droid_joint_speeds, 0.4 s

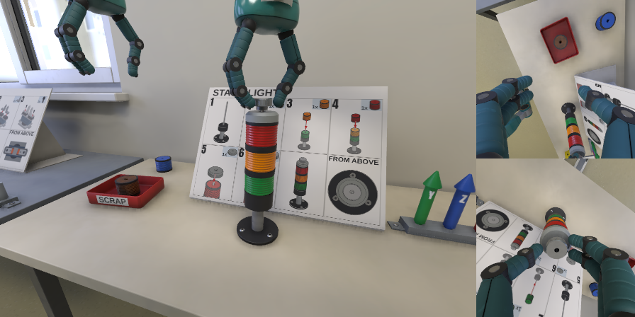R joints 127 26 -82 72 107 -89 -51, 501 83 247, 0 1 -100, -55 83 1, 35, tips 0 -26 145, 12 25 147, -12 26 147. L joints 109 88 -69 94 -76 101 14, 502 372 298, 1 0 -100, 95 -31 0, 63, tips 0 41 145, 12 -40 146, -12 -39 146. Torso joints 413. Base. Head 17 19. Camera 189 27 255, 90 28 -32, 29 -96 0

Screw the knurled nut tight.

[-0.09, -0.02, 0.14, 0.00, -0.13, -0.09, -2.22, 0.72, 0.000, 0.000, 0.000, 0.000, 0.000, 0.000, 0.000, 0.000, 0.000, -0.01, 0.00, 0.00, 0.00, 0.00, -0.01, 0.00, 0.50, 0.000, 0.000, 0.000, 0.000, 0.000, 0.000, 0.000, 0.000, 0.000, 0.002, 0.000, 0.000, 0.000, 0.00, 0.00]
